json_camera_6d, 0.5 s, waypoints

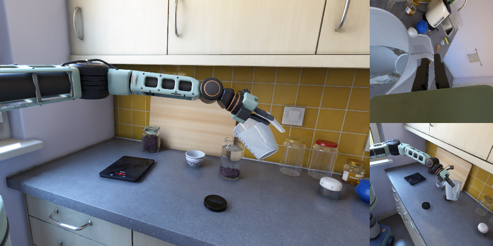R 290 -1 578, 89 45 -2, 33 -69 -65, 10. Camera 374, 5 -98 -21
{"arm": {"position": [0.290, -0.001, 0.578], "rotation": [0.305, -0.572, 0.761, 0.327, -0.688, -0.648], "gripper": 0.010}}

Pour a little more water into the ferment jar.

{"arm": {"position": [0.286, -0.014, 0.581], "rotation": [0.286, -0.540, 0.792, 0.293, -0.738, -0.608], "gripper": 0.000}}
